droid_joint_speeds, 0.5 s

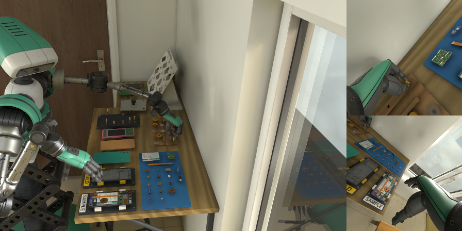R joints -4 46 60 135 72 -109 5, 322 -435 1029, 0 0 -100, 100 0 0, 96, tips 15 -12 123, 21 106 124, 4 106 125, -13 107 122, -28 104 102. L joints 91 9 -85 47 68 -52 23, 712 6 882, 0 -1 -100, -94 34 0, 0, tips 14 -37 124, 17 -55 126, 6 -44 70, -10 -40 62, -21 -40 56. Torso joints 220. Base. Camera 495 -1339 1761, 13 87 -48, 99 -14 3

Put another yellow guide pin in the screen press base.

[0.01, 0.01, 0.01, 0.00, 0.01, -0.01, 0.01, 0.00, 0.000, 0.000, 0.000, 0.000, 0.000, 0.000, 0.000, 0.000, 0.000, 0.000, 0.000, 0.000, 0.000, 0.000, 0.000, 0.12, 0.04, -0.03, 0.07, 0.10, -0.08, -0.01, 1.00, 0.000, 0.000, 0.000, 0.000, 0.000, 0.000, 0.000, 0.000, -0.009, 0.000, -0.002, -0.008, -0.002, -0.002, -0.005, -0.004, 0.000, 0.000, 0.000]
